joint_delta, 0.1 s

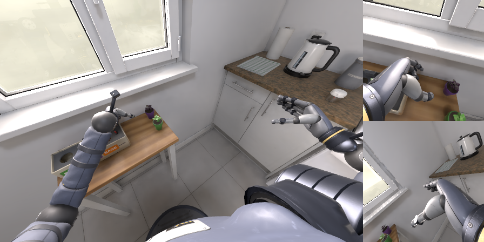R joints -44 19 76 135 101 -45 36, 307 -465 295, 78 56 -26, 61 -76 20, 96, tips 15 -12 123, 21 106 124, 4 106 125, -13 107 122, -28 104 102. L joints 35 17 -35 105 2 -80 97, 642 91 153, 48 -51 -72, -72 -69 1, 49, tips 15 -3 124, 15 -90 125, 6 -44 74, -10 -40 65, -22 -39 60. Torso joints 661. Base. Camera 124 -27 590, 63 -23 -75, -34 -94 0

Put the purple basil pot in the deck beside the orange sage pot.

R501499499500501500498500 L527445451403447550555499t500500500i500500500m500500500r500500501l500500499 B500500500
